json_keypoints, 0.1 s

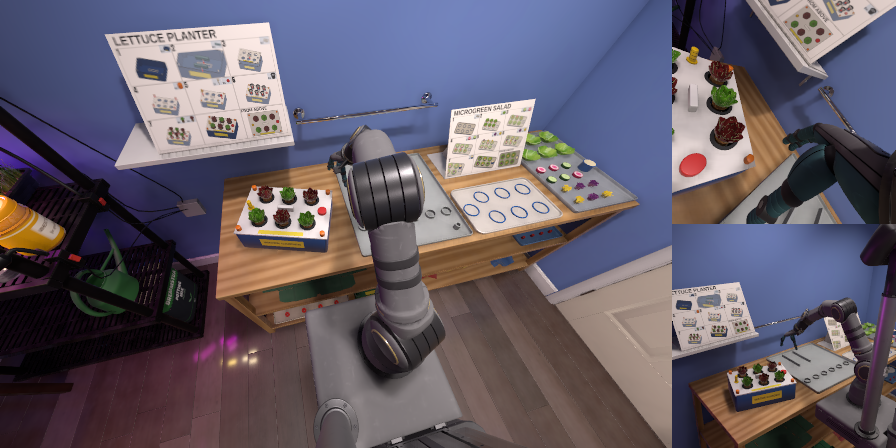R 568 3 988, 0 0 -100, 95 30 0, 81, tips 13 -10 103, 21 89 104, 6 90 105. Base. Head -13 55. Camera 10 142 1516, 56 -13 -82, -23 -97 0
{"arm": {"points": [568.4, 3.0, 1108.2, 520.2, -12.1, 988.3, 616.2, 18.0, 988.1], "thumb": [12.7, -10.3, 103.3], "index": [20.5, 88.9, 104.3], "middle": [5.6, 89.6, 105.3]}, "base": [0.0, 0.0, 0.000], "head": [-0.231, 0.956]}

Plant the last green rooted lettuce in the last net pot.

{"done": true}
